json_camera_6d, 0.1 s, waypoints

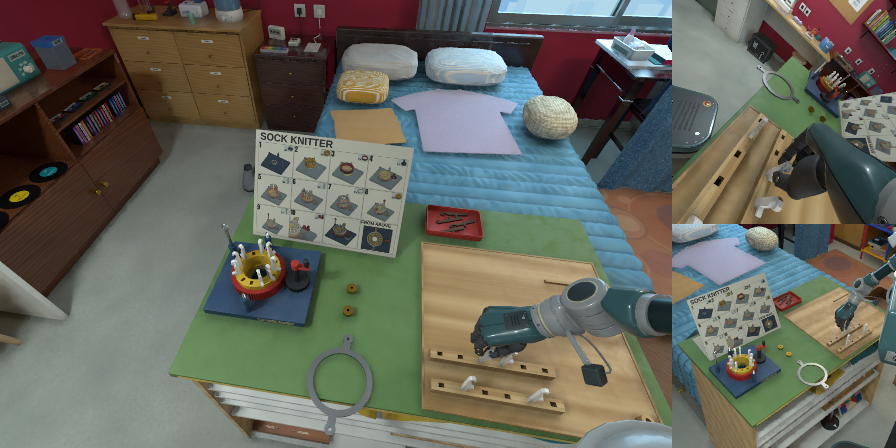R 309 262 677, 0 67 74, -99 -12 12, 1, tips 15 35 124, 16 59 126, 7 43 75, -10 40 66, -22 39 59. Base. Head -20 47. Camera 746, 0 -68 -73
{"arm": {"position": [0.309, 0.262, 0.677], "rotation": [-0.168, 0.730, -0.662, -0.986, -0.122, 0.115], "gripper": 0.001, "thumb": [0.015, 0.035, 0.124], "index": [0.016, 0.059, 0.126], "middle": [0.007, 0.043, 0.075], "ring": [-0.010, 0.040, 0.066], "little": [-0.022, 0.039, 0.059]}, "base": [0.000, 0.000, 0.000], "head": [-0.349, 0.821]}

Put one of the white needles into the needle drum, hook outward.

{"arm": {"position": [0.309, 0.262, 0.677], "rotation": [-0.178, 0.729, -0.661, -0.984, -0.131, 0.121], "gripper": 0.000, "thumb": [0.015, 0.038, 0.124], "index": [0.016, 0.058, 0.125], "middle": [0.007, 0.044, 0.074], "ring": [-0.010, 0.040, 0.066], "little": [-0.021, 0.039, 0.059]}, "base": [0.000, 0.000, 0.000], "head": [-0.358, 0.822]}
